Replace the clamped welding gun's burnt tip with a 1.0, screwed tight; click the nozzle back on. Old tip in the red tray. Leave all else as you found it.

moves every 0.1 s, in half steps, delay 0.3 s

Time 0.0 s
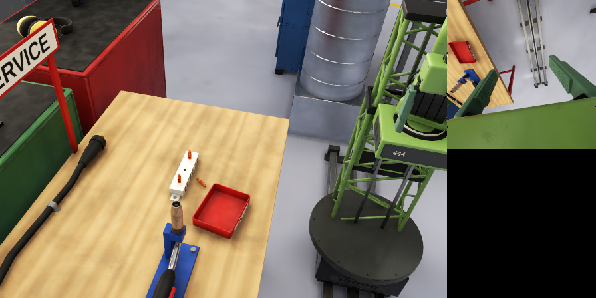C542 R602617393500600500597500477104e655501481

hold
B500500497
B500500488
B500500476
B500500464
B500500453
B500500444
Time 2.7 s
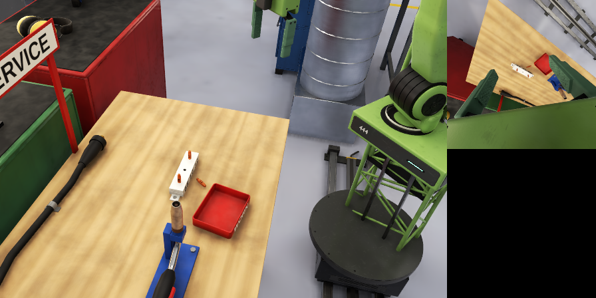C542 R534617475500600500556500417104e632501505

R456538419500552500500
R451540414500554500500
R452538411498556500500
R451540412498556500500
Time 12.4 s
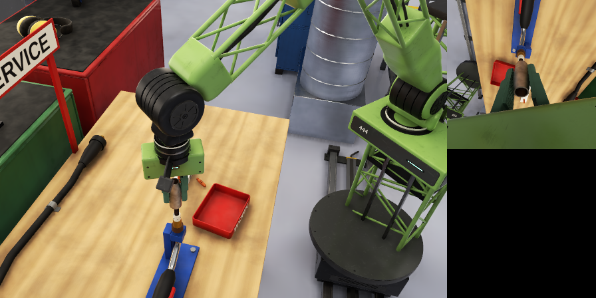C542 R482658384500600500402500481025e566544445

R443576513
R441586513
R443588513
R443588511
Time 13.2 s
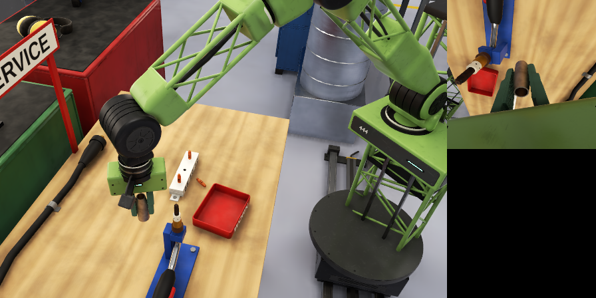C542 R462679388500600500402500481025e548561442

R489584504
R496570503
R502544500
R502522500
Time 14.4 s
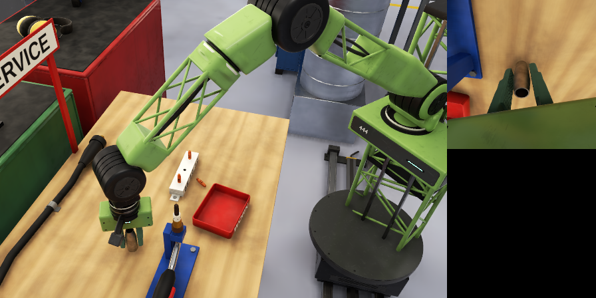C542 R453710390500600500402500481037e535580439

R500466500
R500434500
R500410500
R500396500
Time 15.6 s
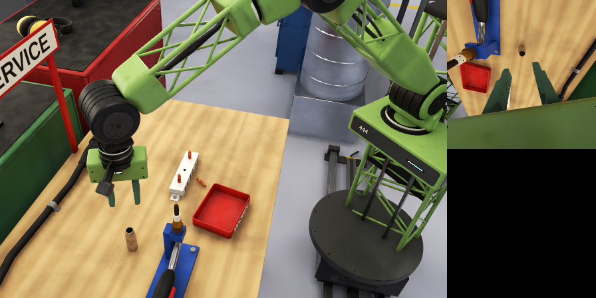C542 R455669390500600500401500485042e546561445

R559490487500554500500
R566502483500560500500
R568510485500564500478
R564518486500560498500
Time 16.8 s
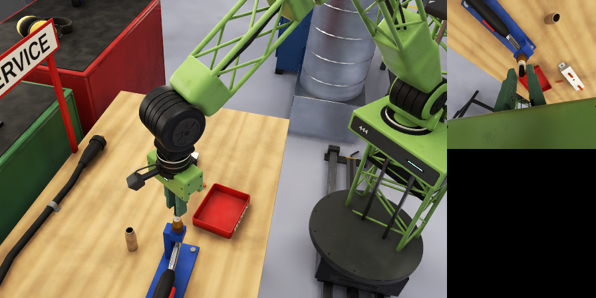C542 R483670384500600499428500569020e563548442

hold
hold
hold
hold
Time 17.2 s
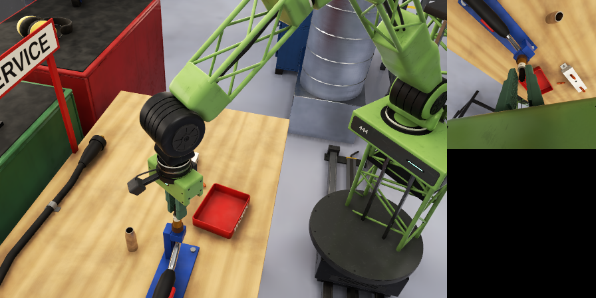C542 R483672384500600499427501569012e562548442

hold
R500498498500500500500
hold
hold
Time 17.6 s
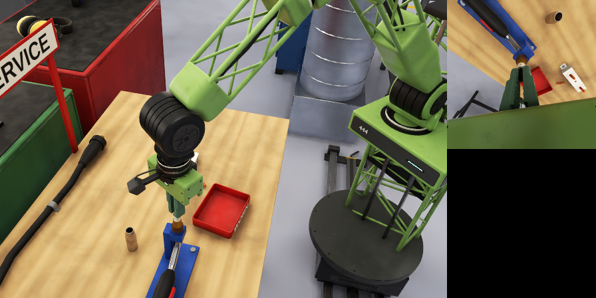C542 R483672384500600500427500569008e562548442

R500498498500468500500
R500498498500434500500
R500498498500420500500
R502498498500418500500
R502498498500418500500
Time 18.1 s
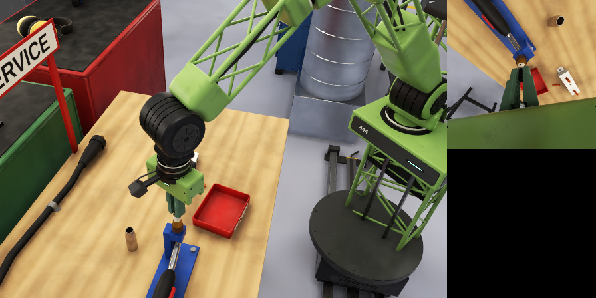C542 R483672384500600500417500557008e562549442

R502498498500418500500
R502498498500418498500
R502498498500418498500
R502498498500418500500
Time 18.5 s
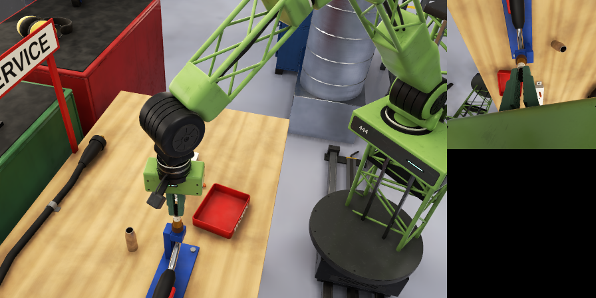C542 R482672384500600500400500500008e562549442

R502498498500418500500
R502498498500418498500
R502498498500418498500
R504498497500418500500
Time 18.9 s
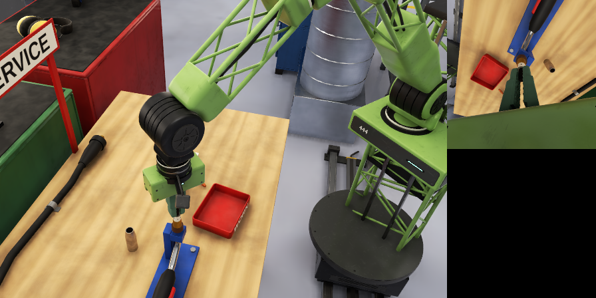C542 R482672384500600500418500442008e562549442

R504498497500420500500
R504498497500420498500
R504498499500418498500
R502498500500418500500
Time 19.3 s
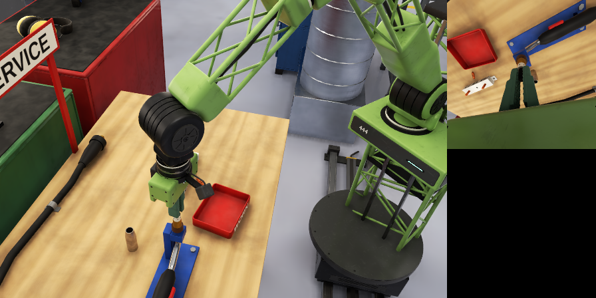C542 R482672384500600500459500409008e562549442

R504498499500416500500
R504498499500416500500
R504498499500416500500
R504498499502418498500
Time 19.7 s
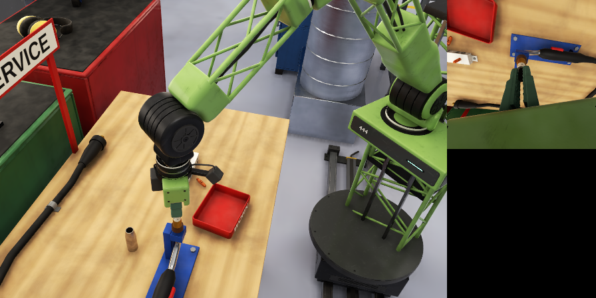C542 R482672384500600500525500403008e562549442

R502498500502418500500
R502498500500418500500
R502498500500418500500
R502498500500418500500
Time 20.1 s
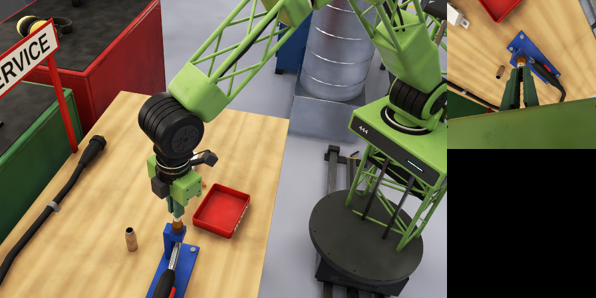C542 R482672384500600500571500430008e562549442

R502498500500418500500
R502498500500420500500
R502498500500420500500
R502498500500418500500
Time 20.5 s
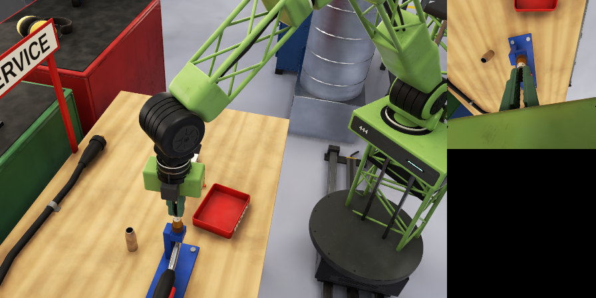C542 R482672383500600500599500484008e562549442

R500498500500418500500
R500498500500420500500
R500498500500420500500
R500498500500420500500
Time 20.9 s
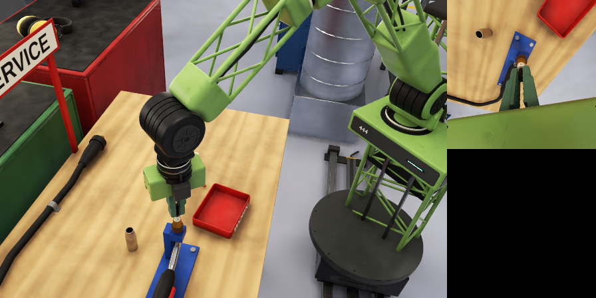C542 R483672383500600500587500550008e563549442

R500498500500420500500
R500498500500420500500
R500498500500420500500
R500498498500420500500
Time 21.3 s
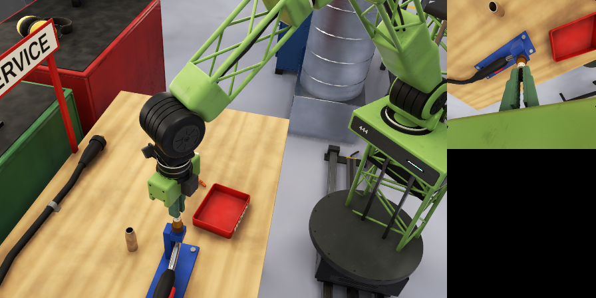C542 R483672384500600500543500590008e563549442

R500498498500420500500
R500498498500422500500
R500498498500450500500
R500498498500482500500
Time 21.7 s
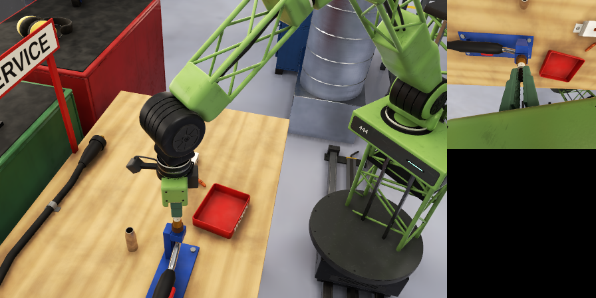C542 R483672384500600500484500599008e563548442

hold
hold
R500498498500534500511
R500498498500568500500
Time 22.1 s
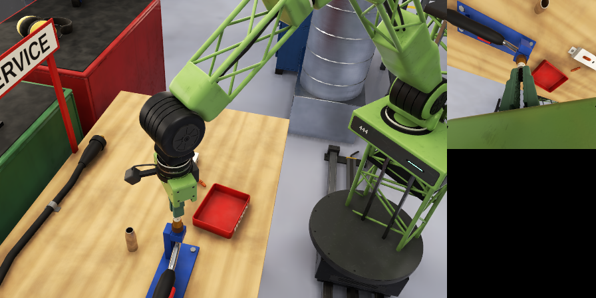C542 R483672384500600500455500590008e563548442

R500498498500582500500
R500500500500584500500
R500502500500584500500
R500500500500582500500
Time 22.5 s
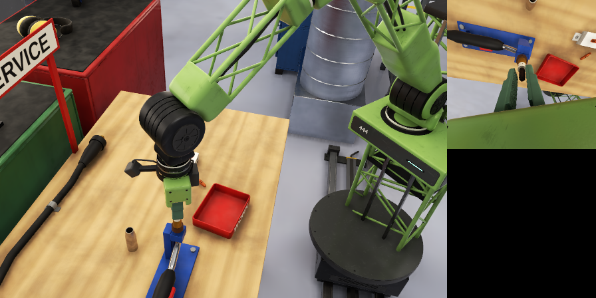C542 R483672383500600500486500599019e563548442

R500500500500582500500
R500500502500582500500
R500500502500580500500
R500500500500580500500
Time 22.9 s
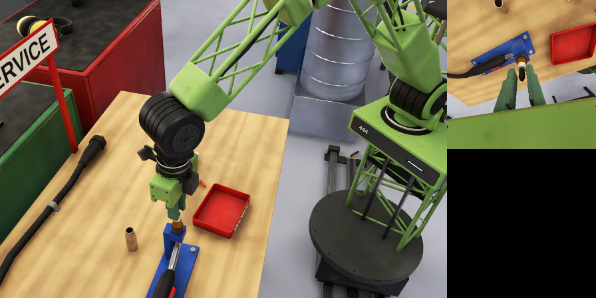C542 R483672383500600500546500589019e563549442

R500500500500582500500
R500500500500582500500
R500500500500582500500
R500500500500582500500
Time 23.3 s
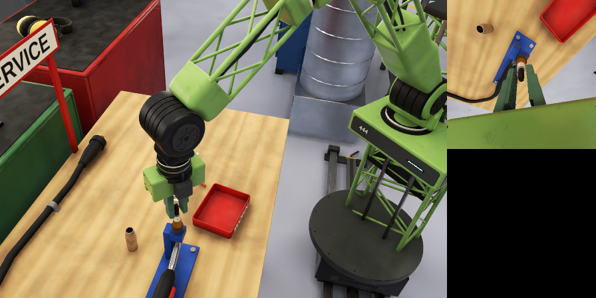C542 R483672384500600500589500546019e563548442

R500500500500582500500
R500500500500582500500
R500500500500580500500
R500500500500580500500
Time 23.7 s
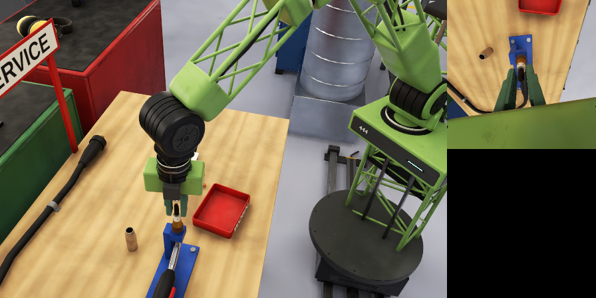C542 R483672384500600500599500486019e563548442

R500500500500582500500
R500500500500582500500
R500500500500582500500
R502500500500582500500
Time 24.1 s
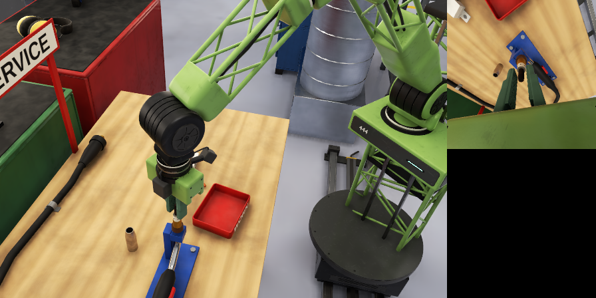C542 R483672384500600500578500437019e563548442

R500500500500582500500
R500500500500580500500
R500500500500580500500
R500500500500582500500
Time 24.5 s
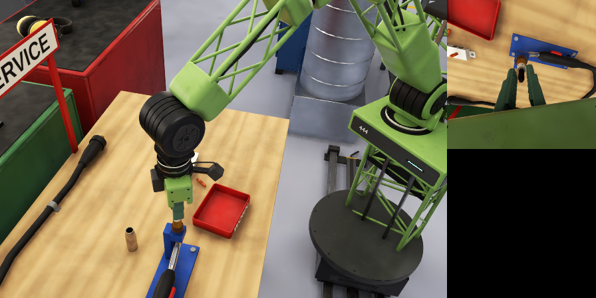C542 R483672384500600500519500402019e563548442

R500500500500582500500
R500500500500582500500
R500500498500582500500
R500500498500582500500
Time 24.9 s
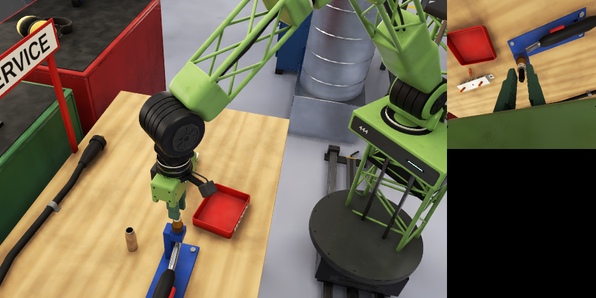C542 R483672384500600500459500409019e562549442

R500500500500582500500
R500500502500580500500
R500500500500580500500
R500500500500550500481
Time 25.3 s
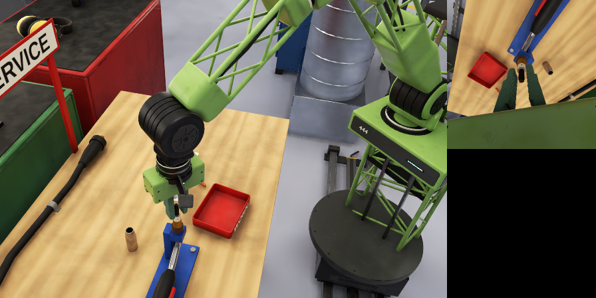C542 R483672383500600500414500449019e562549442

R500500500500486500500
R500500500500438500500
R502500500500420500500
R502498500500418500500
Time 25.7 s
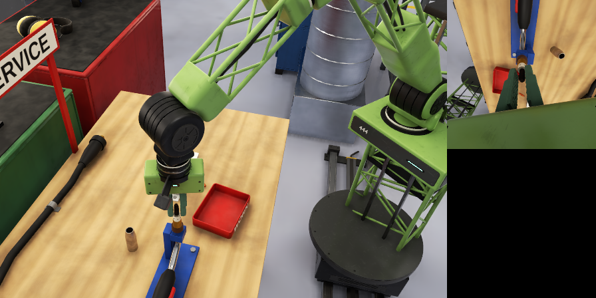C542 R483672383500600500401500489011e562549442

R502498500500418500500
R500498500500416500500
R500498500500416500500
R500498500500418500500
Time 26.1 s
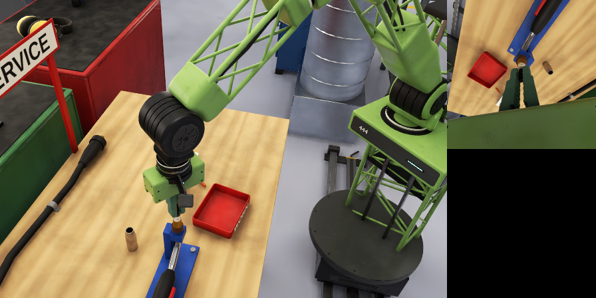C542 R483672384500600500423500436008e562549442

R502498500500418500500
R502498500500418498500
R502498500500418498500
R500498500500418500500
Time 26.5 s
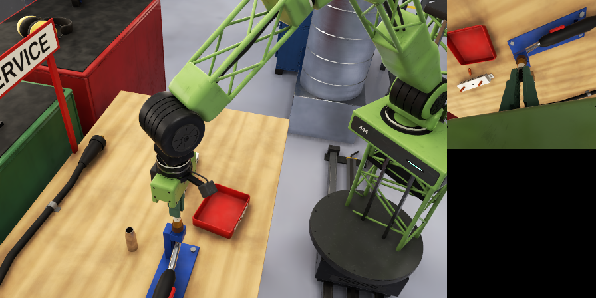C542 R483672384500600500467500406008e562549442

R500498500500418500500
R502498500500420500500
R502498498500420500500
R502498498500418500500
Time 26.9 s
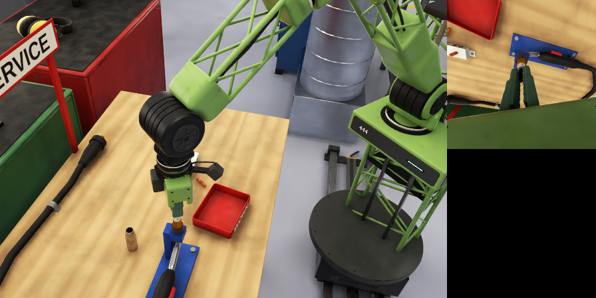C542 R483672384500600500535500406008e562549442

R500498500500418500500
R500498500500418500500
R502498498500418500500
R502498498500418500500
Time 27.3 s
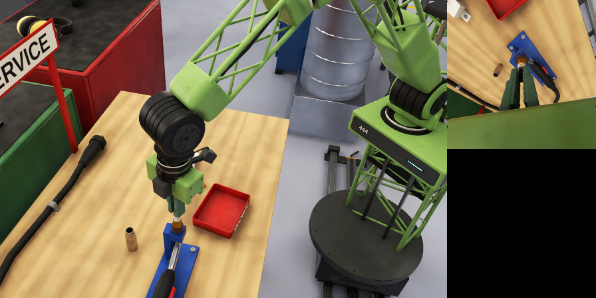C542 R483672384500600500583500444008e563548442

R502498498500418500500
R502498498500418500500
R502498498500418500500
R502498498500420500500
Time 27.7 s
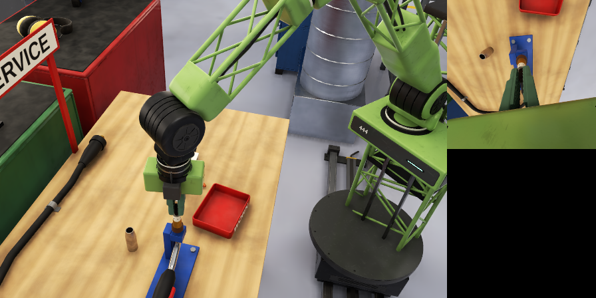C542 R482672384500600500600500502008e563548442

R502498498500420500500
R502498498500418500500
R502498498500418500500
R502498498500418500500
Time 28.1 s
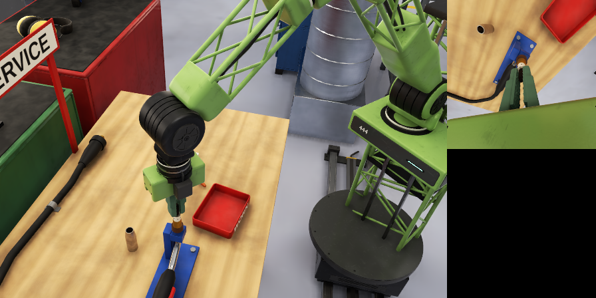C542 R482672384500600500581500559008e563548442

R502498500500418500500
R502498500500418500500
R502498500500418500500
R502498498500418500500
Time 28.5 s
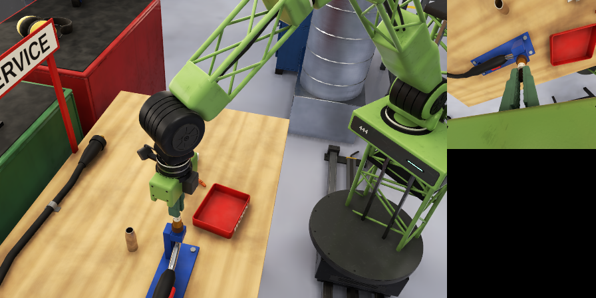C542 R482672384500600500532500595008e563548442

R502498498500420500500
R502498500500446500500
hold
R502498500500496500500
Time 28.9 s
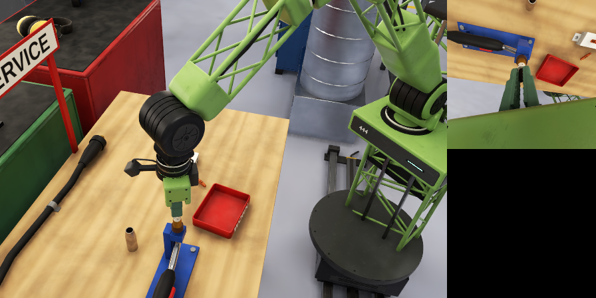C542 R482672384500600500471500596008e563548442

hold
hold
R502498500500536500511
R502498500500570500500
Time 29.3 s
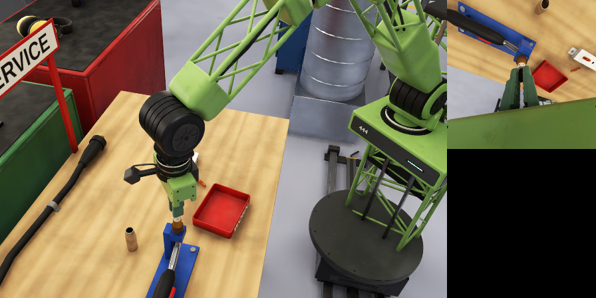C542 R482672384500600500455500589008e563548442

R502500500500582500500
R500502500500582500500
R500502500500582500500
R500500500500582500500
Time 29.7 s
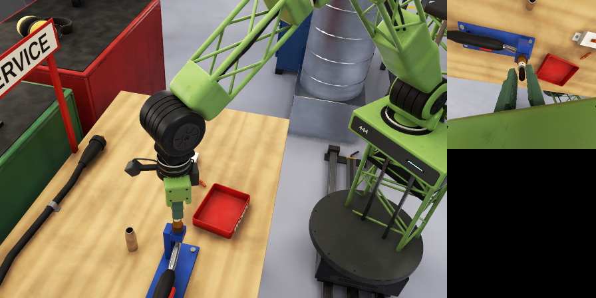C542 R483671383500600500486500599020e563548442

R500500500500582500500
R500500500500582500500
R500500500500582500500
R500500500500582500500
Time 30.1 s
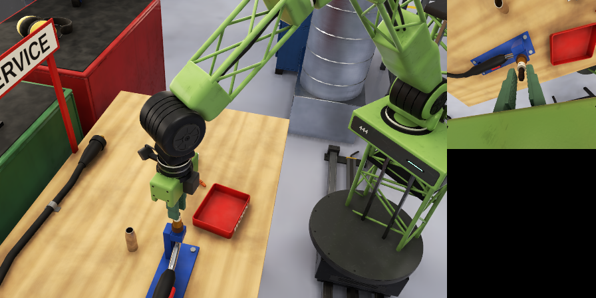C542 R483671383500600500539500592019e563548442

R500500500500582500500
R500498500500582500500
R500500500500582500500
R500500500500580500500
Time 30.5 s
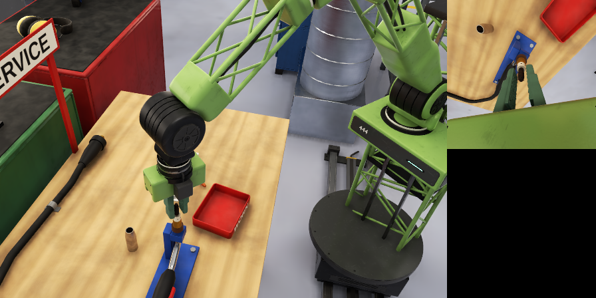C542 R483672383500600500589500545019e563548442

R500500500500580500500
R500500500500582500500
R500500500500582500500
R500500500500582500500
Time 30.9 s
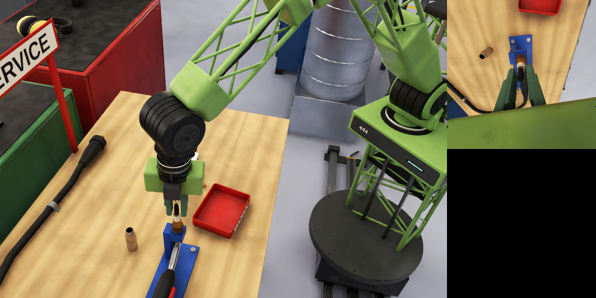C542 R483672383500600500600500494019e563548442

R500500500500582500500
R500500500500582500500
R500500500500582500500
R500500500500580500500
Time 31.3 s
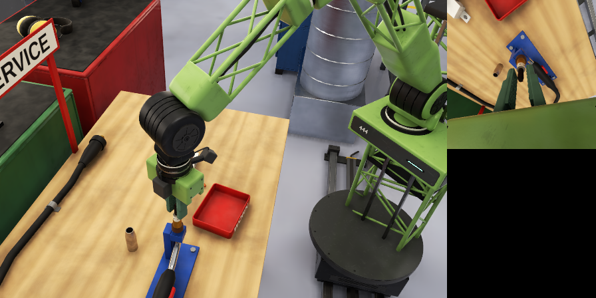C542 R483671383500600500573500431019e563548442

R500500500500580500500
R500500500500582500500
R500500500500582500500
R500500500500582500500
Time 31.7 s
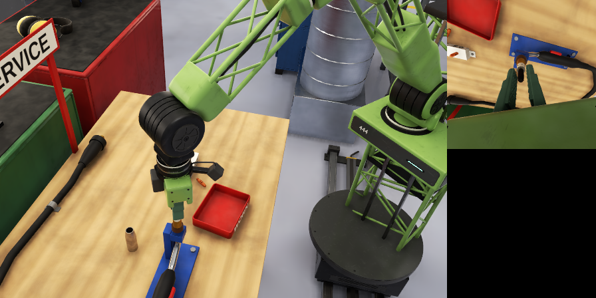C542 R483672383500600500520500402019e563549442

R500500500500582500500
R500498500500582500500
R500500500500580500500
R500500500500580500500
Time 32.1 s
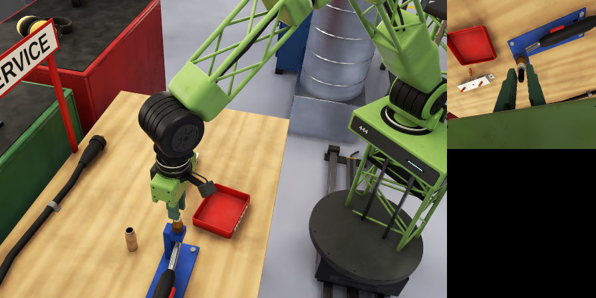C542 R483672383500600500459500409019e562549442

R500500500500582500500
R500500500500582500500
R500500500500582500500
R500500500500550500481
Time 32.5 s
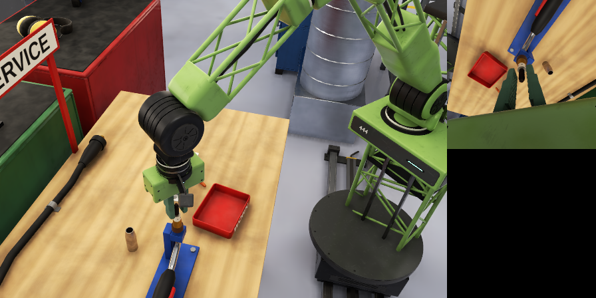C542 R483671383501600500414501449019e562549442

R500500500500486502500
R500500500500438502500
R500500500500420500500
R502500500500416498500
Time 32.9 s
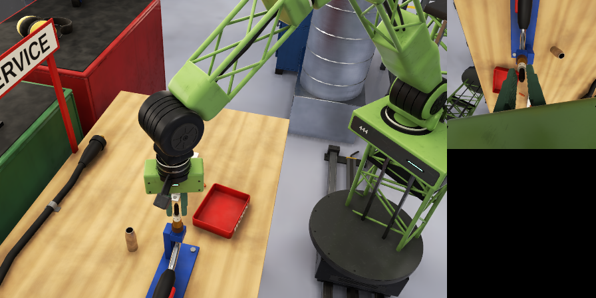C542 R483671383500600500401500489016e562549442

R502498500500418500500
R502498500500418500500
R502498500500418500500
R500498500500418498500
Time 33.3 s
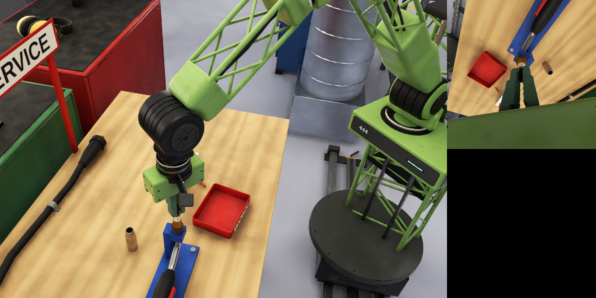C542 R483672384500600500423500436008e562548442

R500498500500418498500
R500498500500420500500
R502498500500420500500
R502498500500418500500
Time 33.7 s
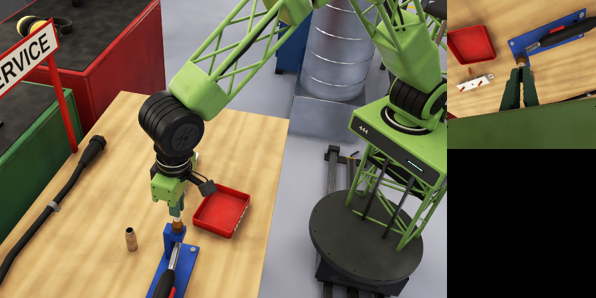C542 R483672384501600500475500403008e562549442

R502498500500418500500
R500498500500418500500
R500498500500418500500
R502498500500418500500
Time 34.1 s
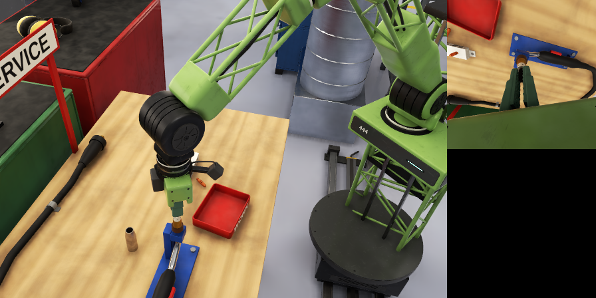C542 R483671384500600500535500406008e563548442

R502498498500418500500
R502498498500418500500
R502498500500420500500
R502498500500420500500
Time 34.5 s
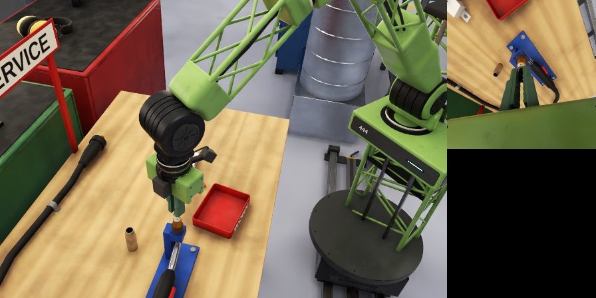C542 R483671384500600500583500444008e563548442

R502498500500418500500
R502498498500418500500
R502498498500418500500
R502498498500418500500
